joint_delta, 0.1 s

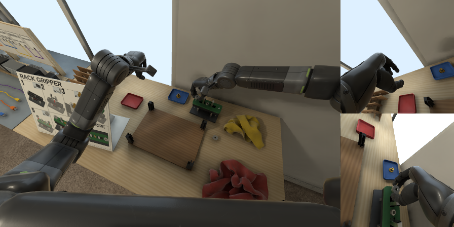R joints 92 38 -114 93 73 -32 26, 532 -120 105, 0 0 -100, 77 64 0, 18, tips 14 28 124, 24 61 125, 6 62 125, -10 42 56, -22 42 51. L joints 39 23 -29 121 15 -88 33, 522 130 257, 35 -7 -93, -93 11 -36, 13, tips 15 -27 124, 15 -66 125, 6 -44 74, -10 -40 66, -21 -39 60. Torso joints 343. Base. Head 2 55. Camera 70 2 623, 56 2 -83, 4 -100 0

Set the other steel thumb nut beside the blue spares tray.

R508502504506507491498485t500507498i499496499m501496499r500500500l500500500 Lt500500500i500499500m500500499l500500500 B500500500
